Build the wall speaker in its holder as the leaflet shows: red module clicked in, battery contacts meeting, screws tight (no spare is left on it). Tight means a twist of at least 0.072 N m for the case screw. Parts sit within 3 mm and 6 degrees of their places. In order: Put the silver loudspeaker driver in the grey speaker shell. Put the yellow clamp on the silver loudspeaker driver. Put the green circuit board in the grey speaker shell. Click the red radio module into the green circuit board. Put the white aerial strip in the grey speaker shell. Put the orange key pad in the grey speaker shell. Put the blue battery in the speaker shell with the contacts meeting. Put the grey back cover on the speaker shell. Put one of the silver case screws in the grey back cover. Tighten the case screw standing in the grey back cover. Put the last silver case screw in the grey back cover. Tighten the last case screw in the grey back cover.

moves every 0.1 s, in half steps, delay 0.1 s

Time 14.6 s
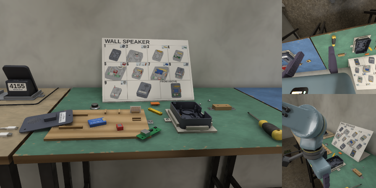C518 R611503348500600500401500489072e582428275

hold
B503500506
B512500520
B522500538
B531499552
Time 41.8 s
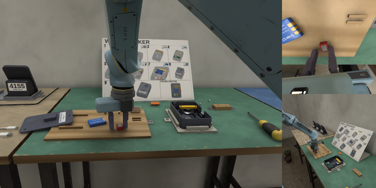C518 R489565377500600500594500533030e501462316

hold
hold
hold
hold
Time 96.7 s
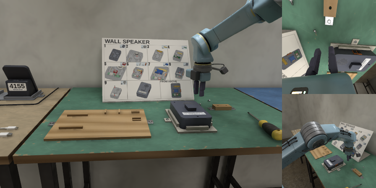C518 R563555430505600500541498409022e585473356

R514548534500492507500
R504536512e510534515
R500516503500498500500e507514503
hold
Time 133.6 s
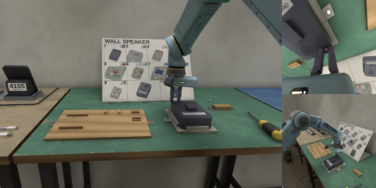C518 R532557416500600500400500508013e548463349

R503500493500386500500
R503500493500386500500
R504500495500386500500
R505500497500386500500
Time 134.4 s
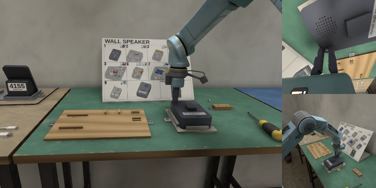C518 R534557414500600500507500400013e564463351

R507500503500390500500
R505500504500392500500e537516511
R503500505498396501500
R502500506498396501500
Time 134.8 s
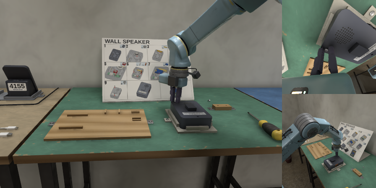C518 R535557415500600500578500437013e571466353

R499500506500396500500
R498500504500416500500e524518510
R500500503500458500500
R501502502500488500500
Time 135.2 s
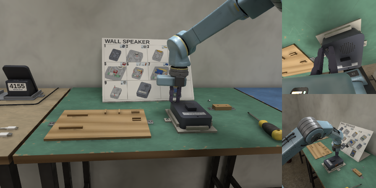C518 R535557416500600500600500499013e577469355

hold
hold
R499500498500544500487
R498500497500588500500
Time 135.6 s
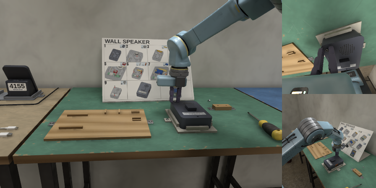C518 R535557416500600500600500496013e577470355

R497500495500602500500
R498500497500602500500
R498500497500604500500
R496500498500606500500
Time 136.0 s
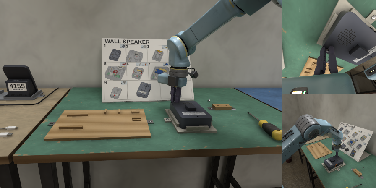C518 R535557415500600500569500428008e572467354

R496500498502608499500
R496500498502608499500
R496500501500606500500
R496500501500608500500e472494495
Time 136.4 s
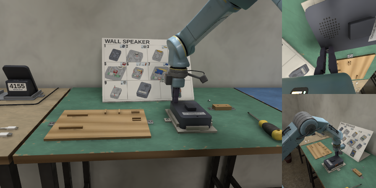C518 R534557415499600500495500400007e566464352

R497500502499608498500
R497500502499608498500
R498500504500606497500
R499500506502608499500
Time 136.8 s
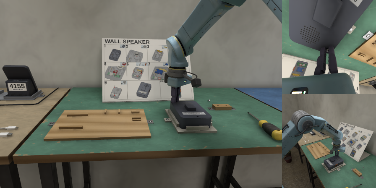C518 R533557415499600499424499435007e559463351

R499500506502608499500
R502500506502608499500
R502500506502608499500
R505498507500606497500
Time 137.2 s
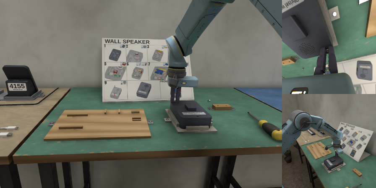C518 R533557415499600500401499512007e551462349

R503498505499606498500
R503500505500606500500
R505500504502608499500e473504497
R505500504502606499500
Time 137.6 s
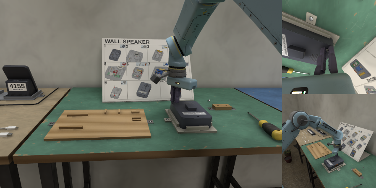C518 R533557416499600500441500581007e544463348

R507500503502606499500
R507500500499608498500
R507500500499608498500
R507500500502608499500
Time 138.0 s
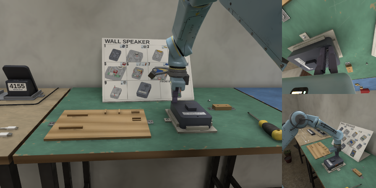C518 R534557417499600499517501598008e537464347

R506500498502610499500
R505500497500604500500
R503498498500570500500
R502500499502528499500
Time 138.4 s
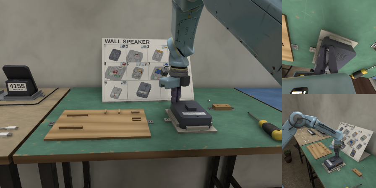C518 R535557416499600499581501558008e528467345

R500500500
R500500500500500500500
R500498500500502500500
R502498499500528500500
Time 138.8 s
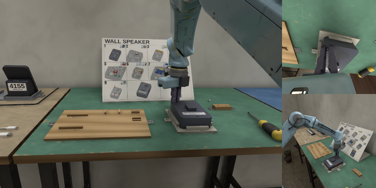C518 R535557416500600500585500553008e527468345

R502498499500558500500
R502500499500552500500
R500500500
hold
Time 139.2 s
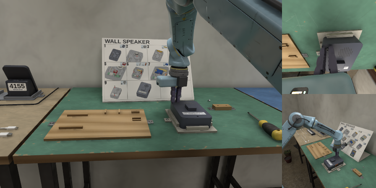C518 R535557416500600500597500525008e524469345

hold
R502500499500536500500
R500500497500564500500
R500500497502548499500
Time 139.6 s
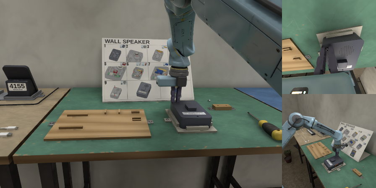C518 R535557416499600500600501507008e522470344

hold
hold
hold
R502500499500534500500
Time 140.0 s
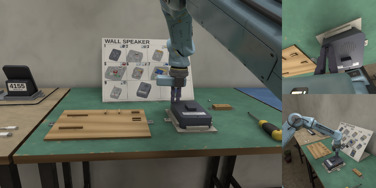C518 R535557416500600500600500493007e520471344

R502498499500564500500
R502500499499548498500
hold
hold
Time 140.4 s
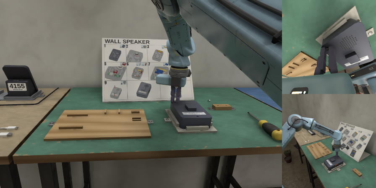C518 R535557415500600500593500463007e516474343

R506500501500458500510
R507500503500412500506
R506498505500394500500
R499500506498394501500
